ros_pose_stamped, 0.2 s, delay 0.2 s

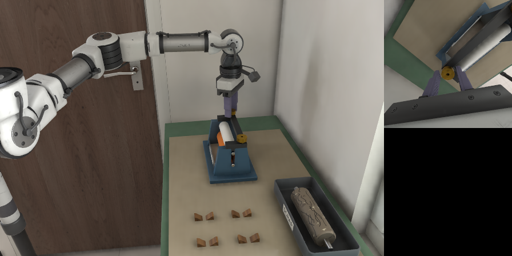R 820 228 149, 2 0 -100, -71 -70 -1, 38. Base. Camera 463 -614 583, 22 85 -48, 96 -28 -5
pose: {position: {x: 0.8205, y: 0.2280, z: 0.1491}, orientation: {x: -0.923, y: 0.386, z: -0.006, w: 0.004}}
gripper: {position: 0.0382}
base: {forward: 0.0000, left: 0.0000, turn_left: 0.000}

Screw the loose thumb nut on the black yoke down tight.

pose: {position: {x: 0.8210, y: 0.2278, z: 0.1488}, orientation: {x: -0.926, y: 0.379, z: -0.004, w: 0.004}}
gripper: {position: 0.0182}
base: {forward: -0.0001, left: 0.0002, turn_left: 0.000}
